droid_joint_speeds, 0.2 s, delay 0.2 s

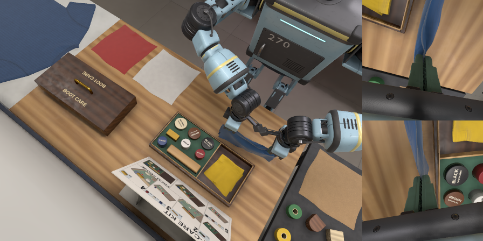R joints 117 13 -109 88 -81 73 -23, 488 -29 130, -1 0 -100, 100 8 -1, 2. L joints 122 32 -115 101 98 -71 -20, 479 154 135, 0 1 -100, -100 -7 0, 2. Torso joints 467. Base. Camera 926 -31 969, -37 -19 -91, -56 82 6

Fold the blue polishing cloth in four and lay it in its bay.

[0.00, 0.00, 0.00, 0.00, 0.00, 0.00, 0.00, 1.00, 0.00, 0.00, 0.00, 0.00, 0.00, 0.00, 0.00, 0.95, 0.000, 0.000, 0.000, 0.00]
